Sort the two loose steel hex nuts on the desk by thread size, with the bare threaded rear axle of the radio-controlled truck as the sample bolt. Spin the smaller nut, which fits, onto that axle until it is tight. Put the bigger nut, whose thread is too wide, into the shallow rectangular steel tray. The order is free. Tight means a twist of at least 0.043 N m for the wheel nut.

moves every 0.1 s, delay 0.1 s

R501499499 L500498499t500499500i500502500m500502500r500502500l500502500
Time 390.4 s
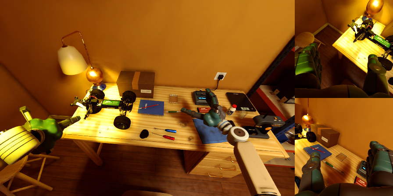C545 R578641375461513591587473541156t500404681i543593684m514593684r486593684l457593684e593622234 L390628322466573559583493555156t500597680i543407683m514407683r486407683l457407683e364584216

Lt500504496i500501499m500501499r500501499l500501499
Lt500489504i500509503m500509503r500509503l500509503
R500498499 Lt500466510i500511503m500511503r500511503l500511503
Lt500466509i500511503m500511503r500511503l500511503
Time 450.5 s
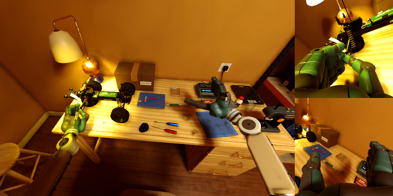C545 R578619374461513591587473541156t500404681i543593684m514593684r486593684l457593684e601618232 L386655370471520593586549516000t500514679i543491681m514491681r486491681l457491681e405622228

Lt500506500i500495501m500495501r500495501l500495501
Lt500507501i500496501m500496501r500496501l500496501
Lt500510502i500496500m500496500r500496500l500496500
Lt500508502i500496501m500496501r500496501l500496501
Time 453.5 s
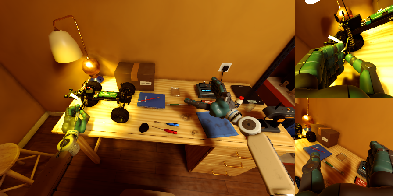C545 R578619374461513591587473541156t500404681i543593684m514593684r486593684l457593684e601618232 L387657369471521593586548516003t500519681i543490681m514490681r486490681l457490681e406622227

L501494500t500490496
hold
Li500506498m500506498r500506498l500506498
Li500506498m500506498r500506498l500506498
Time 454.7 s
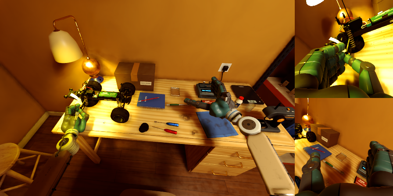C545 R578619374461513591587473541156t500404681i543593684m514593684r486593684l457593684e601618232 L386655370471520593586549516000t500513679i543493680m514493680r486493680l457493680e405622227

Lt500506500i500496500m500496500r500496500l500496500
Lt500508502i500496501m500496501r500496501l500496501
Lt500510503i500495501m500495501r500495501l500495501
Lt500509503i500494502m500494502r500494502l500494502
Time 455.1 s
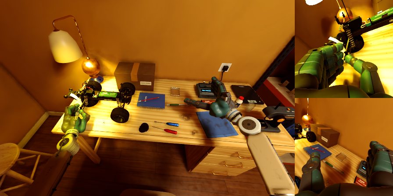C545 R578619374461513591587473541156t500404681i543593684m514593684r486593684l457593684e601618232 L387655369470521593586548517005t500518678i543488680m514488680r486488680l457488680e406622227

Lt500504502i500496502m500496502r500496502l500496502
Lt500500501i500499501m500499501r500499501l500499501
Li500500501m500500501r500500501l500500501
Lt500498500
hold
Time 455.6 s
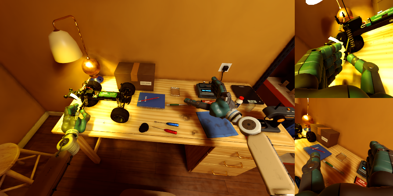C545 R578619374461513591587473541156t500404681i543593684m514593684r486593684l457593684e601618232 L387655369470521593586548517015t500524681i543483683m514483683r486483683l457483683e406622227

hold
L500501499
L500504499
hold
L500500500
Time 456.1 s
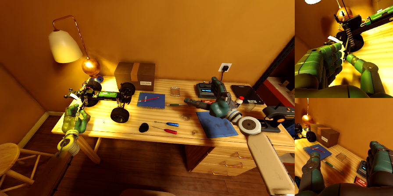C545 R578619374461513591587473541156t500404681i543593684m514593684r486593684l457593684e601618232 L387657369470521593586548517014t500523681i543483683m514483683r486483683l457483683e406622227

hold
hold
Lt500493500i500507498m500507498r500507498l500507498
hold
Lt500493500i500507498m500507498r500507498l500507498
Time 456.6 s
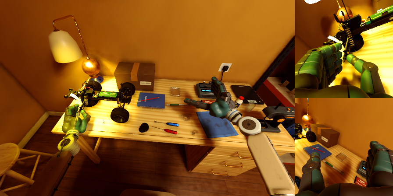C545 R578619374461513591587473541156t500404681i543593684m514593684r486593684l457593684e601618232 L387657369470521593586548517012t500522681i543484683m514484683r486484683l457484683e406622228

Lt500492498i500507497m500507497r500507497l500507497
Lt500491497i500507497m500507497r500507497l500507497
Lt500489496i500507497m500507497r500507497l500507497
Li500507497m500507497r500507497l500507497
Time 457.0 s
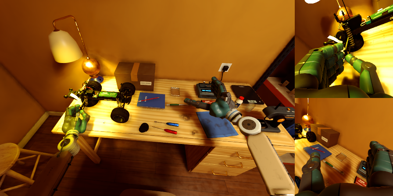C545 R578619374461513591587473541156t500404681i543593684m514593684r486593684l457593684e601618232 L387657369471521593586548517004t500519681i543489681m514489681r486489681l457489681e406622228

L501498499t500488496m500507497l500507497
Li500507497r500507497
hold
Lm500507497l500507497
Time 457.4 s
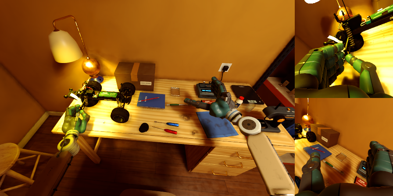C545 R578619374461513591587473541156t500404681i543593684m514593684r486593684l457593684e601618232 L387657369471521593586548516003t500519681i543490681m514490681r486490681l457490681e406622227

Lt500490496
hold
L501497499
L501496499
L501495499i500507497r500507497
L501495499m500507497l500507497
L501496499i500507497m500507497r500507497l500507497
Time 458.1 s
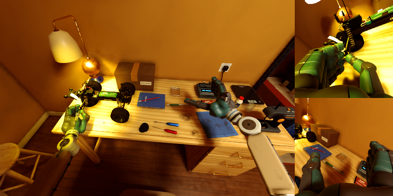C545 R578619374461513591587473541156t500404681i543593684m514593684r486593684l457593684e601618232 L386656369471521593586548516002t500519681i543491681m514491681r486491681l457491681e406622227

L501497499i500507497m500507497r500507497l500507497
hold
Li500507497m500507497r500507497l500507497
Lt500492497
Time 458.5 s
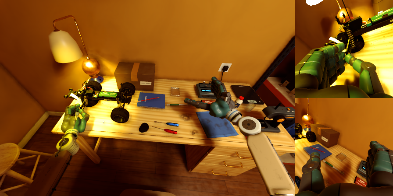C545 R578619374461513591587473541156t500404681i543593684m514593684r486593684l457593684e601618232 L386655370471520593586548516000t500516680i543493680m514493680r486493680l457493680e405622227

hold
Lt500491496i500507497m500507497r500507497l500507497
Lt500501498i500495501m500495501r500495501l500495501
Lt500504499i500494502m500494502r500494502l500494502
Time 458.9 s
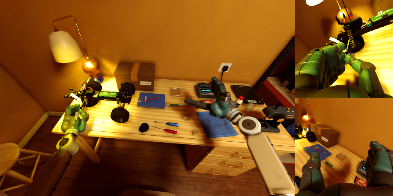C545 R578619374461513591587473541156t500404681i543593684m514593684r486593684l457593684e601618232 L386655370471520593586549516000t500513679i543494680m514494680r486494680l457494680e405622228

Lt500504499i500493503m500493503r500493503l500493503
Lt500506501i500493503m500493503r500493503l500493503
Lt500508502i500493502m500493502r500493502l500493502
Lt500510503
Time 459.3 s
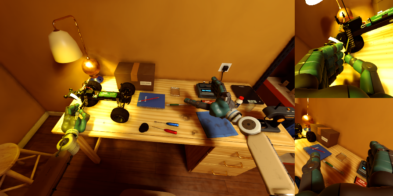C545 R578619374461513591587473541156t500404681i543593684m514593684r486593684l457593684e601618232 L387655369471521593586548517004t500516678i543487683m514487683r486487683l457487683e405622227

Lt500505502
Lt500502501i500499500m500499500r500499500l500499500
Li500501500m500501500r500501500l500501500
Lr500501500
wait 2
L500501499
L500504499
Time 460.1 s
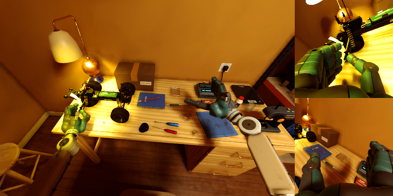C545 R578619374461513591587473541156t500404681i543593684m514593684r486593684l457593684e601618232 L387655369470521593586548517015t500523680i543483684m514483684r486483684l457483684e405622227

hold
hold
hold
Lt500495500i500507497m500507497r500507497l500507497
hold
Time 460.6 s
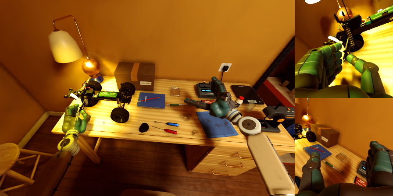C545 R578619374461513591587473541156t500404681i543593684m514593684r486593684l457593684e601618232 L387657369471521593586548517015t500523680i543483684m514483684r486483684l457483684e406622227

Lt500494500i500507497m500507497r500507497l500507497
Lt500494500i500506498m500506498r500506498l500506498
Lt500495501i500506498m500506498r500506498l500506498
Li500506498m500506498r500506498l500506498
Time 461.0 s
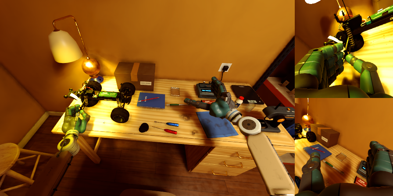C545 R578619374461513591587473541156t500404681i543593684m514593684r486593684l457593684e601618232 L386657369470521593586548517005t500520681i543489681m514489681r486489681l457489681e406622227

Lt500494500i500506498m500506498r500506498l500506498
Lt500491497i500507497m500506497r500507497l500506497
Lt500488496m500507497l500507497
Li500507497r500507497
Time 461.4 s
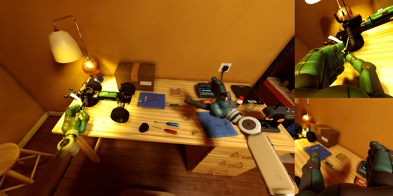C545 R578619374461513591587473541156t500404681i543593684m514593684r486593684l457593684e601618232 L386657369471521593586548516004t500520682i543491681m514491681r486491681l457491681e406622227

hold
Lt500491497
hold
L501498500
L501497500
L501496501
L501495501
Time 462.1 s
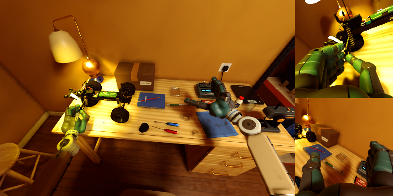C545 R578619374461513591587473541156t500404681i543593684m514593684r486593684l457593684e601618232 L386657369471521593586548516003t500520682i543491681m514491681r486491681l457491681e406622227

L501495500m500507497l500507497
L501494500i500507497r500507497
Lm500507497l500507497
Li500507497r500507497
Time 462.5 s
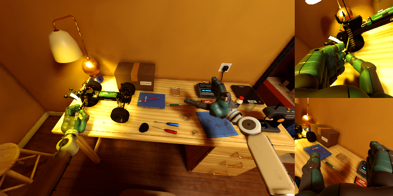C545 R578619374461513591587473541156t500404681i543593684m514593684r486593684l457593684e601618232 L386656369471521593586548516001t500519682i543492680m514493680r486492680l457493680e405622227

L502498500t500491497m500507497l500507497
Li500507497r500507497
hold
Lt500492497m500507497l500507497
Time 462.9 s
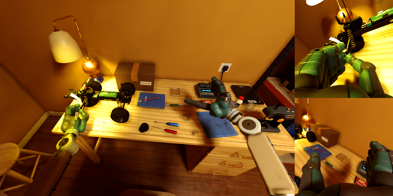C545 R578619374461513591587473541156t500404681i543593684m514593684r486593684l457593684e601618232 L386655369471520593586549516000t500517681i543494680m514494680r486494680l457494680e405622227

Lt500492497i500507497r500507497
Lt500504499i500495502m500495502r500495502l500495502
Li500494502m500494502r500494502l500494502
Li500493502m500493502r500493502l500493502
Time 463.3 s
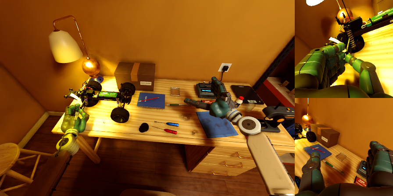C545 R578619374461513591587473541156t500404681i543593684m514593684r486593684l457593684e601618232 L386655370471521593586549516000t500517681i543492681m514492681r486492681l457492681e405622227

Lt500504499i500494502m500494502r500494502l500494502
Lt500505499i500493502m500494502r500493502l500494502
Lt500506501i500494502m500494502r500494502l500494502
Lt500503501i500496501m500496501r500496501l500496501
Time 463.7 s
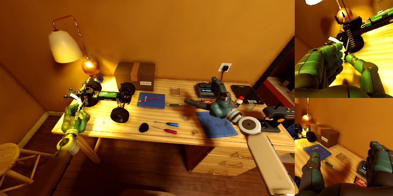C545 R578619374461513591587473541156t500404681i543593684m514593684r486593684l457593684e601618232 L387655369470521593586548517011t500522680i543484683m514484683r486484683l457484683e405622227

Lt500501501i500499500m500499500r500499500l500499500
hold
Lt500499500
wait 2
L500502499
L500504499
L500502499
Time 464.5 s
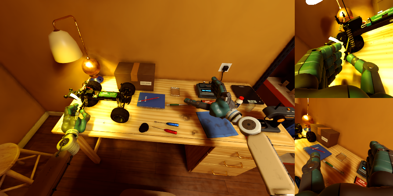C545 R578619374461513591587473541156t500404681i543593684m514593684r486593684l457593684e601618232 L387656369470521593586548517015t500523681i543482683m514482683r486482683l457482683e406622227

hold
L500499499
hold
Lt500494500i500507497m500507497r500507497l500507497
hold
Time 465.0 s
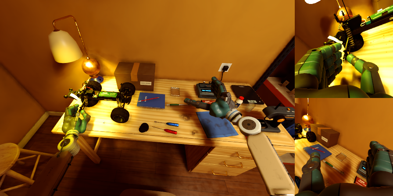C545 R578619374461513591587473541156t500404681i543593684m514593684r486593684l457593684e601618232 L387657369470521593586548517015t500523680i543483683m514483683r486483683l457483683e406622227

Lt500494500i500507498m500507498r500507498l500507498
Lt500493500i500505499m500505499r500505499l500505499
Li500505499m500505499r500505499l500505499
Lt500492499i500506498m500506498r500506498l500506498
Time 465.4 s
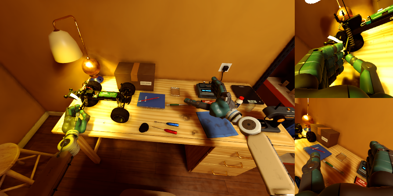C545 R578619374461513591587473541156t500404681i543593684m514593684r486593684l457593684e601618232 L387657369470521593586548517005t500519681i543489681m514489681r486489681l457489681e406622227

Lt500490497i500507497m500507497r500507497l500507497
Lt500488496i500507497m500507497r500507497l500507497
Li500507497m500507497r500507497l500507497
hold
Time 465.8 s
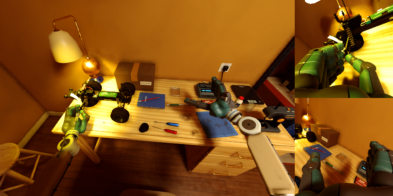C545 R578619374461513591587473541156t500404681i543593684m514593684r486593684l457593684e601618232 L387657369471521593586548516003t500519682i543490681m514490681r486490681l457490681e406622227

Lt500490496i500507497m500507497r500507497l500507497
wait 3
L501497500
L501496500
L501495500t500492497i500507497m500507497r500507497l500507497
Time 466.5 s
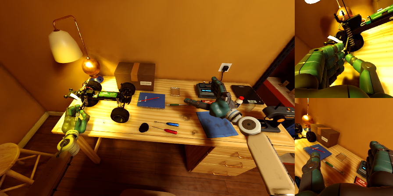C545 R578619374461513591587473541156t500404681i543593684m514593684r486593684l457593684e601618232 L387657369471521593586548516003t500519682i543490681m514490681r486490681l457490681e406622227

L501495500
L501495500i500507497m500507497r500507497l500507497
Li500507497m500507497r500507497l500507497
L501498500i500507497m500507497r500507497l500507497
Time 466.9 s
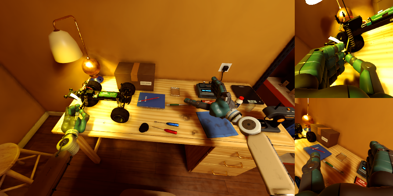C545 R578619374461513591587473541156t500404681i543593684m514593684r486593684l457593684e601618232 L386656369471521593586548516001t500518681i543492680m514492680r486492680l457492680e405622227

hold
Li500507497m500507497r500507497l500507497
hold
Lt500492498i500507497m500507497r500507497l500507497
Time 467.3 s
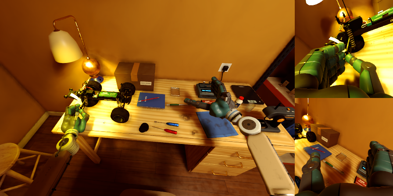C545 R578619374461513591587473541156t500404681i543593684m514593684r486593684l457593684e601618232 L386655369471521593586549516000t500518681i543493680m514493680r486493680l457493680e405622227

hold
hold
Lt500504499i500495502m500495502r500495502l500495502
Li500494502m500494502r500494502l500494502
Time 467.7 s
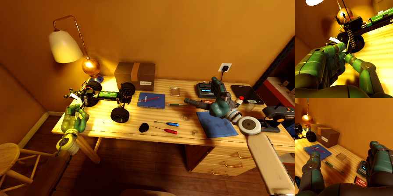C545 R578619374461513591587473541156t500404681i543593684m514593684r486593684l457593684e601618232 L386655370471520593586549516000t500517681i543494680m514494680r486494680l457494680e405622228

Lt500504499i500493503m500493503r500493503l500493503
Lt500504499i500493502m500494502r500493502l500494502
Lt500506500i500494502m500494502r500494502l500494502
Lt500504501i500495501m500495501r500495501l500495501
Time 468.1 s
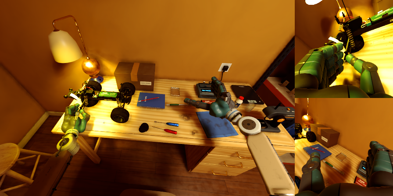C545 R578619374461513591587473541156t500404681i543593684m514593684r486593684l457593684e601618232 L387656369470521593586548517008t500521680i543487683m514487683r486487683l457487683e405622227

Lt500501500
Li500499500m500499500r500499500l500499500
L500498499t500499500
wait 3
L500501499
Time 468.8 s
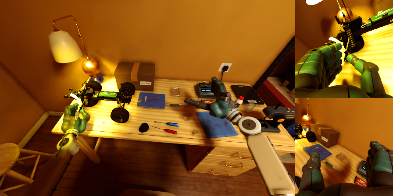C545 R578619374461513591587473541156t500404681i543593684m514593684r486593684l457593684e601618232 L387655369470521593586548517015t500523680i543482684m514482684r486482684l457482684e405622227

L500504499
hold
L500500499
hold
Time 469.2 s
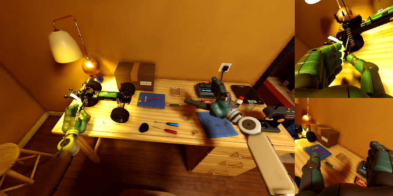C545 R578619374461513591587473541156t500404681i543593684m514593684r486593684l457593684e601618232 L387657369470521593586548517015t500523680i543482684m514482684r486482684l457482684e406622227

hold
Lt500494500i500506498m500506498r500506498l500506498
Li500507497m500507497r500507497l500507497
Lt500494500i500507497m500507497r500507497l500507497
Lt500494500i500507498m500507498r500507498l500507498
Lt500494500i500506498m500506498r500506498l500506498
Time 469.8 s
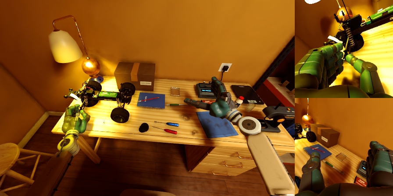C545 R578619374461513591587473541156t500404681i543593684m514593684r486593684l457593684e601618232 L386657369470521593586548517006t500520681i543488681m514488681r486488681l457488681e406622227

Lt500493499i500507497m500507497r500507497l500507497
Lt500492498i500507497m500507497r500507497l500507497
L501498500t500490497i500507497m500507497r500507497l500507497
Lt500488496
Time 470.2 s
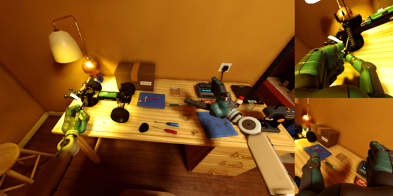C545 R578619374461513591587473541156t500404681i543593684m514593684r486593684l457593684e601618232 L386657369471521593586548516004t500520682i543491681m514491681r486491681l457491681e406622227

Li500507497m500507497r500507497l500507497
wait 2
L501497500t500490496
L501496500
L501495500
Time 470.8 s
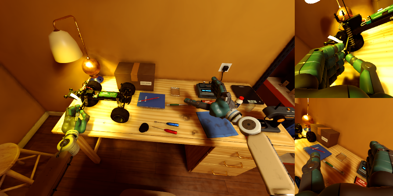C545 R578619374461513591587473541156t500404681i543593684m514593684r486593684l457593684e601618232 L386657369471521593586548516003t500520682i543491681m514491681r486491681l457491681e406622227

L501494500
Li500507497m500507497r500507497l500507497
L502494500
Li500507497m500507497r500507497l500507497
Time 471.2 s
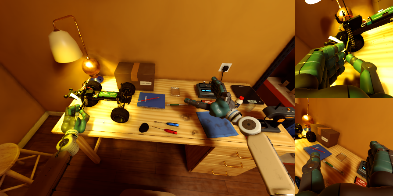C545 R578619374461513591587473541156t500404681i543593684m514593684r486593684l457593684e601618232 L386656369471521593586548516002t500520681i543492680m514492680r486492680l457492680e405622227

hold
Li500507497m500507497r500507497l500507497
Lt500493497
Lt500493497
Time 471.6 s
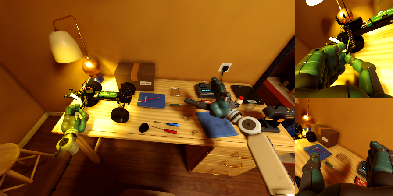C545 R578619374461513591587473541156t500404681i543593684m514593684r486593684l457593684e601618232 L386655369471520593586549516000t500515680i543494680m514494680r486494680l457494680e405622227

Lt500493497i500506497m500506497r500506497l500506497
Lt500493497
Lt500501498i500495501m500495501r500495501l500495501
Lt500504498i500494502m500494502r500494502l500494502
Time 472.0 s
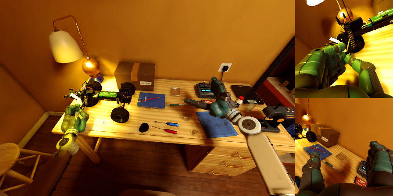C545 R578619374461513591587473541156t500404681i543593684m514593684r486593684l457593684e601618232 L386655370470520593586549517000t500513679i543495679m514495679r486495679l457495679e405622228

Li500493503m500493503r500493503l500493503
L500500499t500505500i500493503m500493503r500493503l500493503
Lt500508501i500493502m500493502r500493502l500493502
Lt500508502
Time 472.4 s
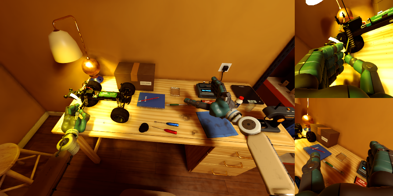C545 R578619374461513591587473541156t500404681i543593684m514593684r486593684l457593684e601618232 L387655369470521593586548517003t500516677i543487682m514487682r486487682l457487682e405622227

Lt500503502i500498500m500498500l500498500
Lt500501502
hold
Lt500500501
Lt500501501i500500501m500500501l500500501
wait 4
